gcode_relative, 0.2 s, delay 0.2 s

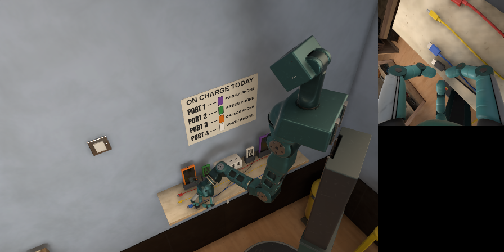R 446 99 18, 17 38 -91, -37 -83 -42, 23, tips 0 -20 135, 17 10 135, -18 10 135. Base. Camera -116 713 1285, 51 -57 -65, -81 -58 -12

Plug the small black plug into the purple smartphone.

G91 G1 X0.5 Y1.5 Z-2.4 A0.0 B0.0 C0.0 S25.8
